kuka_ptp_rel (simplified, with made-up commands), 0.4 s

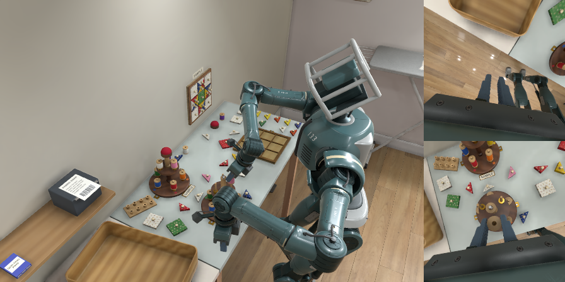R joints 101 -2 -99 98 -100 94 126, 406 60 200, 38 -19 -91, -44 -90 0, 28. L joints 115 81 -105 106 -84 98 19, 390 429 246, 0 0 -100, -9 -100 0, 15. Torso joints 409. Base. Camera 316 1167 1241, 12 -78 -61, -99 -14 -1

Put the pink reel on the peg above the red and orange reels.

R: PTP_REL {A1 -2.38, A2 -0.56, A3 -2.48, A4 -0.10, A5 -2.49, A6 -1.79, A7 1.26}
R: GRIP(0.0)
